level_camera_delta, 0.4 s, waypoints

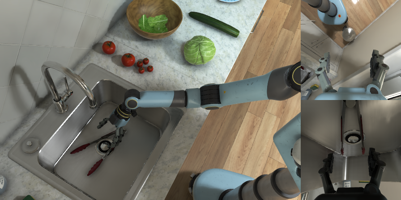R -112 1098 448, -48 78 -41, 66 1 -76, 92. L 470 737 -142, 0 100 0, 27 0 -96, 104. Camera 1915, 7 86 51, 100 -8 0

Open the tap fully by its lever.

R456357557494546512500 L500500500
